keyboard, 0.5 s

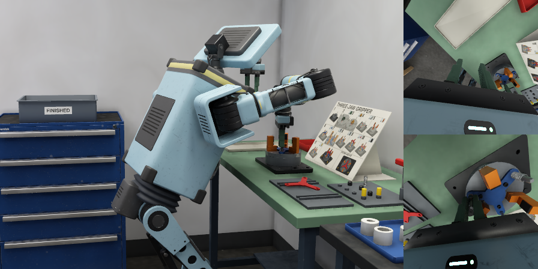R 333 375 2021, 1 100 0, 5 0 100, 12. L 240 180 2375, 0 100 0, 78 0 -63, 38. Base. Camera 487, 0 17 99, 100 -1 0

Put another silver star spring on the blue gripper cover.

R> z15
